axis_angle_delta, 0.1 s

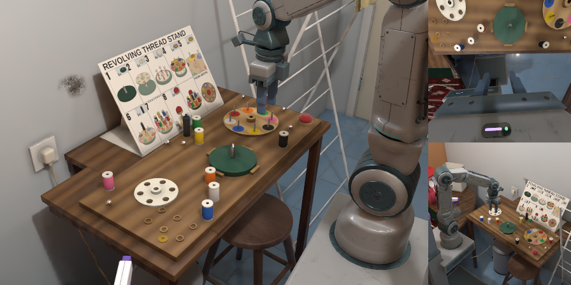R 376 -145 1046, -1 0 -100, -3 -100 0, 44. Camera -14 781 1580, 42 -73 -54, -86 -50 0

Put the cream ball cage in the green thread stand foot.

position: 3.7 2.6 -2.8; rotation: -0.47 -0.36 -0.81 0.9
